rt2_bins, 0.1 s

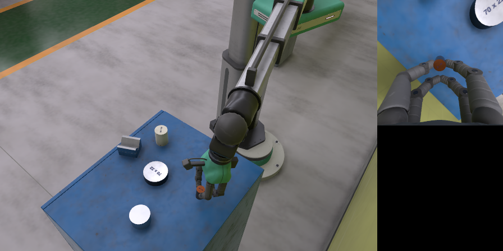R 560 -794 56, -6 -17 -98, -95 32 0, 15, tips 18 -16 146, 18 15 146, -18 5 145, -18 -5 145. Camera 908 -1061 790, -58 35 -73, 51 86 0

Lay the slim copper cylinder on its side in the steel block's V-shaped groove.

0 123 126 131 118 132 126 254 128 128 128 128 128 128 128 128 128 128 128 128
